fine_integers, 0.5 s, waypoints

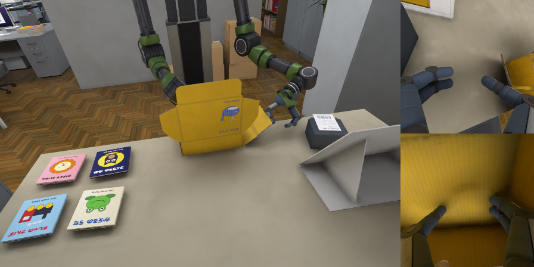R 489 -30 19, 0 -1 -100, 4 -100 1, 79, tips 0 -49 145, 12 47 147, -12 48 147. L 557 306 54, 58 -35 -73, -20 -93 29, 46, tips 0 32 129, 12 -30 130, -12 -31 130. Base. Camera 1246 -61 595, -80 4 -61, 11 99 -8
48870,-2975,1907,31316,596,66,7938,0,-4851,14544,1151,4749,14676,-1152,4845,14671,55699,30610,5394,26324,-1347,9170,4551,0,3203,12935,1151,-3040,13009,-1152,-3076,13026,0,0,0

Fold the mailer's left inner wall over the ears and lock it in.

48743,-3126,851,31152,608,2,8454,0,-5382,14624,1151,4943,14680,-1151,4730,14697,55881,23100,11062,26326,-1351,8970,4608,0,3225,12991,1151,-3067,12984,-1152,-3111,13069,2,-20,-9
